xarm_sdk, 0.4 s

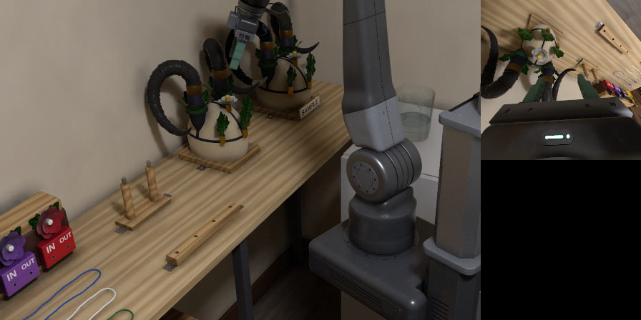R 553 -5 1192, 24 30 -93, -79 62 0, 66. Base. Camera -696 945 1796, 69 -52 -50, -64 -77 -8
arm.set_servo_cartesian([553.3, -5.2, 1192.1, -179.9, 22.3, -128.0])
arm.set_gripper_position(511)
base.move(0.0, 0.0, 0.0)

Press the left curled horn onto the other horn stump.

finish()
